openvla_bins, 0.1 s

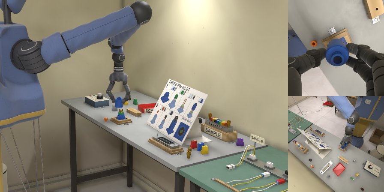R -153 23 2820, -1 97 26, 100 0 3, 36, tips 0 -30 176, 15 30 178, -15 29 178. Camera 859, 1 -97 -25

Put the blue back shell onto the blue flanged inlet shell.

131 131 124 128 128 128 36 128 128 128 128 128 128 128 128 128
